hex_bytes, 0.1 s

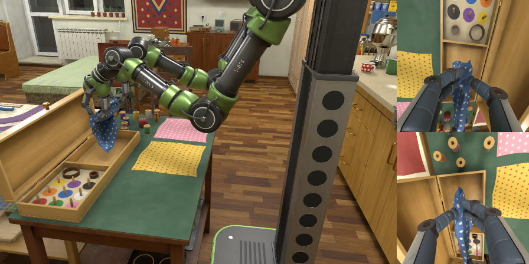R -328 398 1168, -15 99 2, 98 15 -15, 0, tips 0 -10 145, 12 4 147, -12 5 146. L -356 399 983, -15 99 2, -98 -15 12, 0, tips 0 8 144, 12 -3 146, -12 -4 146. Base. Camera 1371, 1 42 91, 100 -1 0

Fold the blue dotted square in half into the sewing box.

7D976081E82F800800FF980080080080080080080080080081289F82C7D08037F2FFF800800800800800800800800800800800800
